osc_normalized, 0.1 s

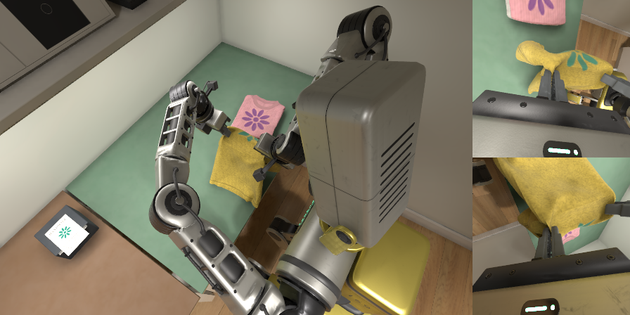R 294 -129 976, 42 -28 -86, 90 19 38, 4. L 442 -120 977, -29 -34 -89, -96 5 29, 4. Base. Camera 137 228 1595, 31 -41 -86, -81 -58 -2

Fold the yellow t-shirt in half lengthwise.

[0.000, 0.000, 0.000, 0.000, 0.000, 0.000, 0.98, 0.000, 0.000, 0.000, 0.000, 0.000, 0.000, 1.00, 0.000, 0.000, 0.000]
